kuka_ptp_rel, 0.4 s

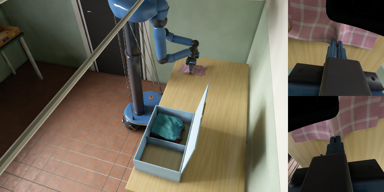R joints -8 -3 95 -1 -90 -41, 417 -174 55, 3 -2 -100, 75 -66 3, 2. L joints -35 27 53 0 -79 -96, 500 -79 53, 2 -2 -100, -75 66 -3, 5. Torso joints 787. Base. Camera -509 -1739 1469, 18 69 -70, 95 -32 -7

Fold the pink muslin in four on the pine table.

R: PTP_REL {A1 -2.96, A2 -1.77, A3 12.02, A4 -4.81, A5 -6.46, A6 -0.43}
R: GRIP(1.6)
L: PTP_REL {A1 0.45, A2 -6.15, A3 20.02, A4 0.29, A5 -8.20, A6 1.63}
L: GRIP(0.0)
